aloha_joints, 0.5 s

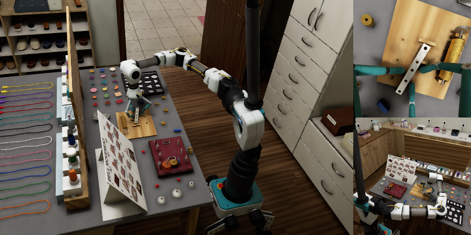R joints 103 71 -85 92 -84 93 -145, 565 -366 0, -2 12 -99, 97 -22 -5, 42, tips 0 -27 167, 23 13 167, -24 14 168. Torso joints 173. Base. Camera 758 982 1228, -23 -71 -67, -96 26 6
[1.799, 1.233, -1.480, 1.602, -1.460, 1.621, -2.537, 0.24, 0.000, -0.027, 0.167, 0.023, 0.013, 0.167, -0.024, 0.014, 0.168, 0.173, 0.000, 0.000, 0.000]

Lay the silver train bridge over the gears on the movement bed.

[1.787, 1.238, -1.483, 1.607, -1.465, 1.605, -2.539, 0.20, 0.000, -0.022, 0.167, 0.019, 0.011, 0.167, -0.020, 0.012, 0.168, 0.174, 0.000, 0.000, 0.000]
